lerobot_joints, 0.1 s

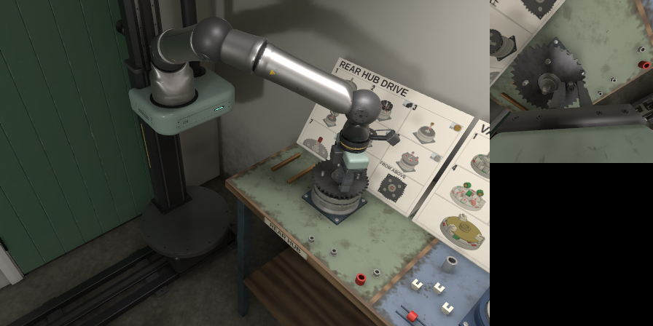R joints 14 61 49 65 -44 72 -23, 693 109 911, 0 0 -100, 82 -58 0, 23. Torso joints 510. Base. Camera 1063 -514 1559, -59 48 -65, 62 78 1
{"j1.pos": 13.8, "j2.pos": 61.2, "j3.pos": 49.0, "j4.pos": 64.8, "j5.pos": -44.4, "j6.pos": 71.6, "j7.pos": -22.6, "grip.pos": 21, "t1.pos": 510.2, "forward.pos": 0.0, "left.pos": 0.0, "turn_left.pos": 0.0}

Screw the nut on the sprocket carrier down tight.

{"j1.pos": 15.8, "j2.pos": 63.1, "j3.pos": 54.0, "j4.pos": 65.2, "j5.pos": -49.1, "j6.pos": 73.2, "j7.pos": -50.0, "grip.pos": 21, "t1.pos": 510.6, "forward.pos": 0.0, "left.pos": 0.0, "turn_left.pos": 0.0}
